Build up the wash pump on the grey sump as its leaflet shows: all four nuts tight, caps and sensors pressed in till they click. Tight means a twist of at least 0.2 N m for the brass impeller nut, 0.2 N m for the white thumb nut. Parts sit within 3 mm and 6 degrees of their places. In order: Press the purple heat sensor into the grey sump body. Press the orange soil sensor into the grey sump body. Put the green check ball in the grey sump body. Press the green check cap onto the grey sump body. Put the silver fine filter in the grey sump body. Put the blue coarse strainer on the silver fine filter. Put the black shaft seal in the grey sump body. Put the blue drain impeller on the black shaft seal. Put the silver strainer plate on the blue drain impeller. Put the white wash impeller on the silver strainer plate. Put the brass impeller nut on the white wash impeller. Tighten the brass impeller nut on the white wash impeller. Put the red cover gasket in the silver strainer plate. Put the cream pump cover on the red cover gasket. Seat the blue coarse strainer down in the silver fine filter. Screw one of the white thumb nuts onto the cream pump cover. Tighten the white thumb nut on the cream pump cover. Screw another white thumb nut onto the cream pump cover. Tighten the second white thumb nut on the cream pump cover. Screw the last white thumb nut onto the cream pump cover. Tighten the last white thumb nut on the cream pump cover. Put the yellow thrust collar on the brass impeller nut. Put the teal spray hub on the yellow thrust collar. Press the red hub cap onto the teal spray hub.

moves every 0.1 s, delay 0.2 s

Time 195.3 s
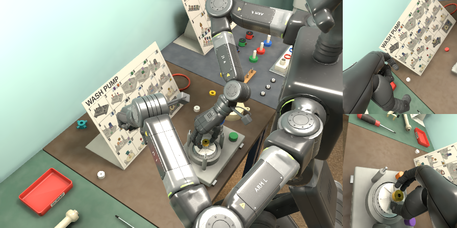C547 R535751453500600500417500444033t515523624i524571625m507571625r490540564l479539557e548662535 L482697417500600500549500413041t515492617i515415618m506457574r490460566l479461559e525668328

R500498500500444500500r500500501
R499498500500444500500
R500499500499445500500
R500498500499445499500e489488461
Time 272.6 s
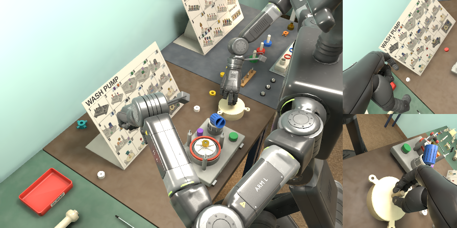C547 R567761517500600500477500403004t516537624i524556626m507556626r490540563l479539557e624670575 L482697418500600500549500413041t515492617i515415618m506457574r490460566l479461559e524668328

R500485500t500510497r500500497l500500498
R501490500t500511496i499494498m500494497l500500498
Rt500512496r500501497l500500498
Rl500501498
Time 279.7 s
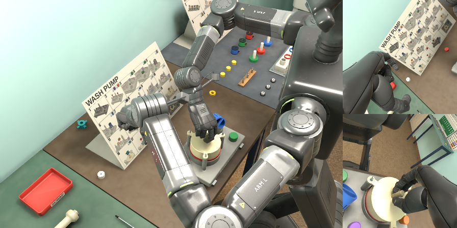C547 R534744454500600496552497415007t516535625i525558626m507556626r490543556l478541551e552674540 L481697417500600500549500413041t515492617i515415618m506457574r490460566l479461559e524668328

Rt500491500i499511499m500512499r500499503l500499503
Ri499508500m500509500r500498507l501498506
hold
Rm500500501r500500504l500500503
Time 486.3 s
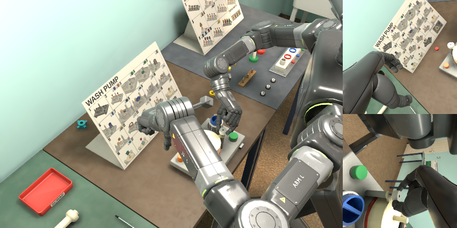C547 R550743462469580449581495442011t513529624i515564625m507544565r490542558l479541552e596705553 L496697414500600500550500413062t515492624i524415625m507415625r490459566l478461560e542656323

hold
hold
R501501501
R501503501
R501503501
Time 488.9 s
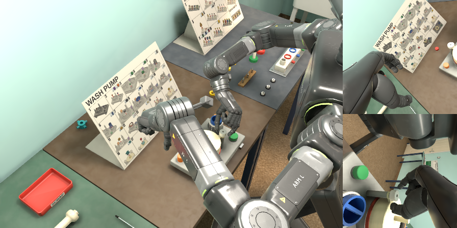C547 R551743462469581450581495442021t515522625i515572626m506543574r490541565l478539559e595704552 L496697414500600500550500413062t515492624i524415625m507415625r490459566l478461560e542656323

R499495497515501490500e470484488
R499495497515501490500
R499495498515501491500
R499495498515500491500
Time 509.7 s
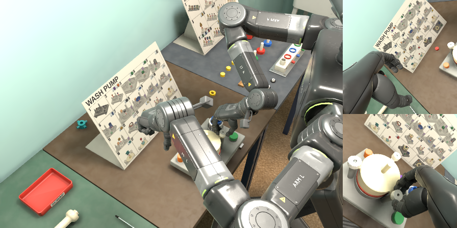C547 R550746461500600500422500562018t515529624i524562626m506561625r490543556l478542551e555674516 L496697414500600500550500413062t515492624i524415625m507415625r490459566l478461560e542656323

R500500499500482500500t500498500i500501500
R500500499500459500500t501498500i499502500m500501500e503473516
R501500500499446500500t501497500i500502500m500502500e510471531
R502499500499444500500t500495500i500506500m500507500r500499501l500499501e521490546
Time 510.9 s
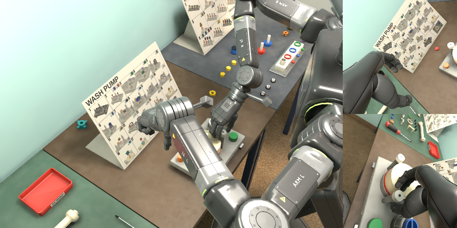C547 R550746460500600501434500425033t515523625i524571626m506571625r490540565l479539558e569647539 L496697414500600500550500414062t515492624i524415625m507415625r490459566l478461560e542656323

R499498500499445500500l500500501e484473455
R500499500499445500500e485495468
R502500502501445499500e486514484
R502500502501445499500e486527493
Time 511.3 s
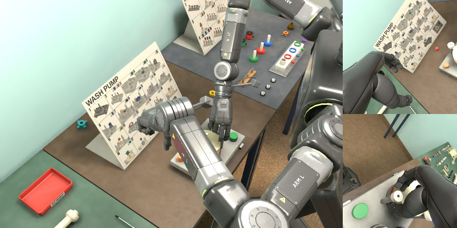C547 R550745460499600499507499400033t515523625i524571626m507571625r490540566l478539559e564635524 L495697413500600500550500414062t515492624i524415625m507415625r490459566l478461560e542656323

R501499502501444500500e485536495
R501500500500444500500e485543494
R500499499500445500500e486546491
R500500499500448500500t500504500i500497500m500497500e488545488
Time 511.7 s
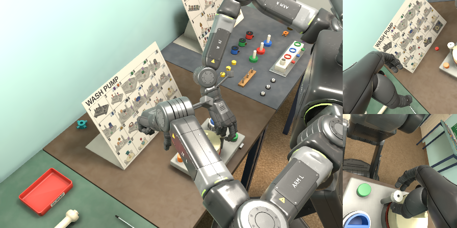C547 R550745461500600500575500434033t515523625i524571626m507571625r490540566l478539560e559648522 L496697414500600500550500413062t515492624i524415625m507415625r490459566l478461560e542655323

R500499499500467500500t500507500i500494500m500495500e493532492
R501500499500486500500m500495500
Rt500506500i500494500m500495500
Rt500501500i500494500m500495500
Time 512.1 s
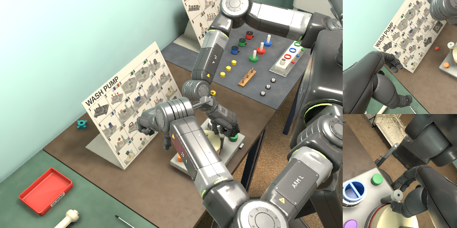C547 R550745460500600500599500487025t515528625i524567626m507568625r490540566l478539560e556660519 L495697413500600500550500413062t515492624i524415625m507415625r490459566l478461560e542655323

R502499499500500500500t500500499i500496500m500495500
Rt500503499i500498499m500499500
R501499500500503500500t501510498i499497499m499499499l500500499
R501499500500522500500t501515496i499494498m499497498r500500497l501500497
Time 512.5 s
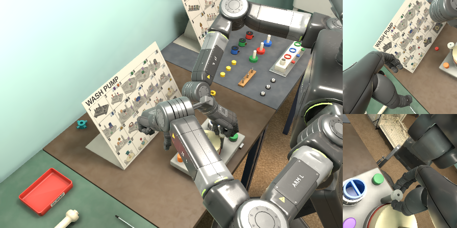C547 R550746460500600500599500488021t515528625i524563626m507563626r490540566l478539560e555661519 L496697414500600500550500413062t515492624i524415625m507415625r490459566l478461560e542655323

R502499500500542500500t501517496i499492498m499495498
R502499501499553500500t501515496m500495498r500500497l501501497
R503499501499556500500t502515496r500500497l501501497
R502499500500556500500t504515496i498492498
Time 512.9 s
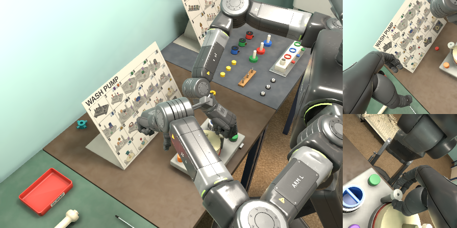C547 R550746460500600501588500452017t514530625i525563626m506562625r490540563l479539557e560660529 L495697414500600500550500414062t515492624i524415625m507415625r490459566l478461560e542655323

R502499500500555500500r500500497l500500498
R502499499500554500500
R502499499499551501500t505515496r500501497l500500498
R502499499499538501500
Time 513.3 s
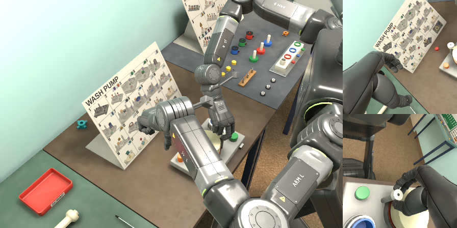C547 R550746461500600501528500404017t513530625i525562626m506562625r490540560l479540554e568651539 L496697414500600500550500413062t515492624i524415625m507415625r490459566l478461560e542655323

R502499499499522500500
R502499499500512500500t506516496r499501498l500501499
R502499499500509500500
R502498498500508501500e498490488
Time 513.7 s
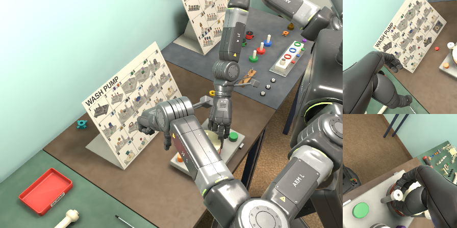C547 R550746460501600499482500402017t512530625i524561626m506562625r490541558l479540552e567638532 L495697414500600500550500414062t515492624i524415625m507415625r490459566l478461560e542655323

R502499499500509500500m500497499r500501499l500501499
R502499500500509500500e500497497
R502499499500509500500
R502499499500509501500e499499498
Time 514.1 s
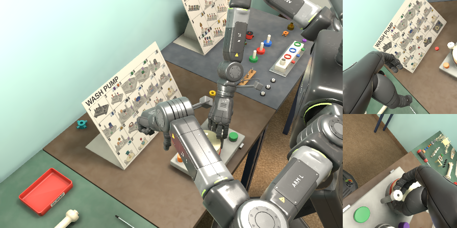C547 R550746461501600499469500405017t513530625i524562626m506561625r490542556l478541551e567635528 L496697414500600500550500413062t515492624i524415625m507415625r490459566l478461560e542656323

R502499499501508501500
R502499499500508500500e499501499
R502499499500513500500e499502500
R501499498499529500500t507516495i498493497e498511505
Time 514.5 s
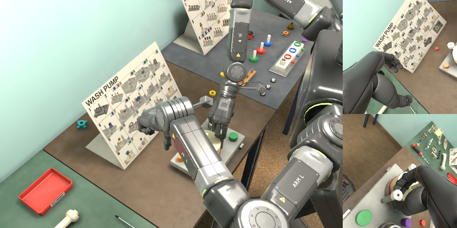C547 R550746461500600500457500410017t513530625i524562626m506562625r490543556l478542551e566634527 L495697414500600500550500413062t515492624i524415625m507415625r490459566l478461560e542656323

R501499498500545501500e495527511
R502499499501553500500e491542511
R502499499501555500500e487556506
R502499498500555500500e483558493
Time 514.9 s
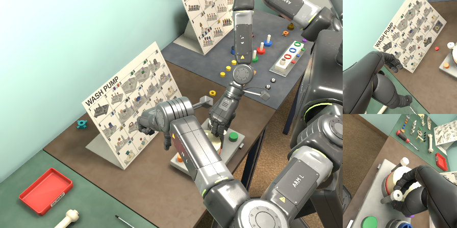C547 R550746461500600499421499439017t514529625i524562625m506561625r490543556l478542551e565643531 L496697414500600500550500413062t515492624i524415625m507415625r490459566l478461560e542656323

R502499498500556500500
R501499498500556500500e480544466
R501499497501555500500
R500499497501555500500e487537465
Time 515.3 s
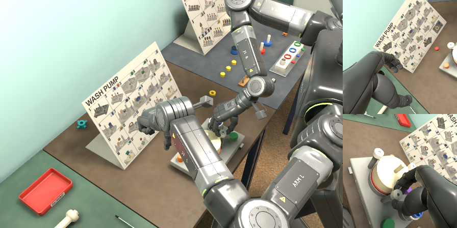C547 R550746461500600499401500512017t515530625i524563625m506562625r490543556l478542551e558664525 L496697414500600500550500414062t515492624i524415625m507415625r490459566l478461560e542655323

R501499498500551500500t503511497i499494498m500498499
R501499498500532500500t501503500i500498500m500499500
R500499498500508500500t500499500i500501500m500501500
R500499499500479500500t500498500i500501500m500501500e500485505
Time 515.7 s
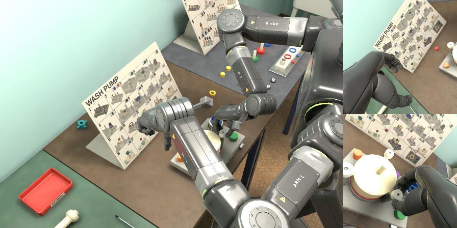C547 R550746461500600500434500575018t515530625i524563625m506562625r490543556l478542551e555677515 L496697413500600500550500413062t515492624i524415625m507415625r490459566l478461560e542656323

R500499499499457500500t501498500i500502500m500502500
R501499499499446500500t501497500i500502500m500502500e511475533
R501499500499444500500t500494500i500506500m500506500r500499502l500499501e522491548
R501499501500444500500m500507500r500499504l500499504
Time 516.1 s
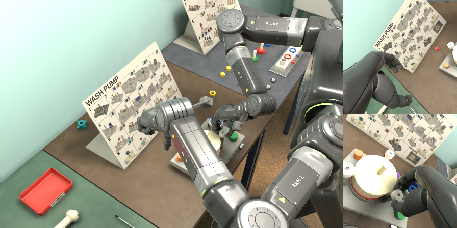C547 R550746460500600500412500548023t515528625i524565626m506565625r490543556l478542551e557670522 L496697414500600500550500413062t515492624i524415625m507415625r490459566l478461560e542655323

R501499501500444501500t500497500l500499503
R501499500499443501500m500502500r500499506l501499505e525462534
R501499500499444500500l500500503
R500499500499444500500r500499505l500500503e513453507
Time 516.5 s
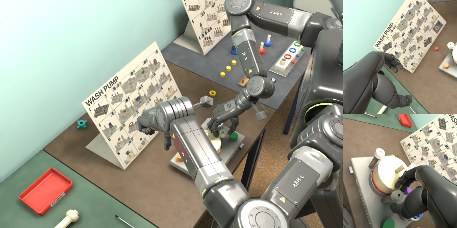C547 R550746460500600501404500472034t515522625i524571626m506572625r490542560l478540554e567661539 L496697414500600500550500413062t515492624i524415625m507415625r490459566l478461560e542656323

R500499500499444500500r500500502
R500499500499445500500r500500502l500500501
R500498500499445500500l501500501
R500498500499445500500e484474455
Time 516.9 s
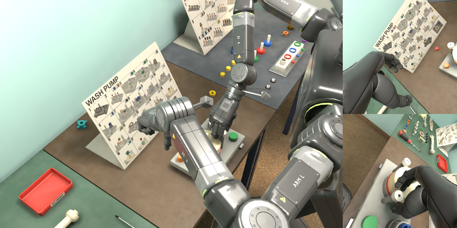C547 R550746460499600501452500412034t515522625i524571626m506572625r490540565l478540558e568641535 L496697414500600500550500414062t515492624i524415625m507415625r490459566l478461560e542656323

R501498500499444499500e485496469
R502500502501445499500l500499501e486515485
R501500502501444500500e485528491
R501500501500444500500e485537494
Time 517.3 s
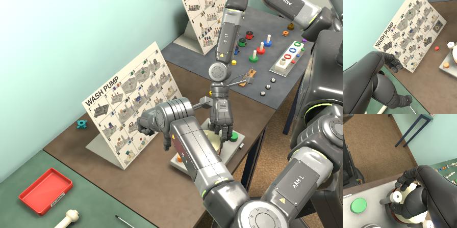C547 R550745460500600499527499404034t515522625i524571626m506572625r490540566l479540558e563637523 L495697413500600500550500414062t515492624i524415625m507415625r490459566l478461560e542656323

R501500500500445500500e486543495
R500499500500444500500e486545490
R500499499500449501500t500505500i500496500m500497500e488542487
R500499499500469500500t500507500i500494500m500495500e493530491
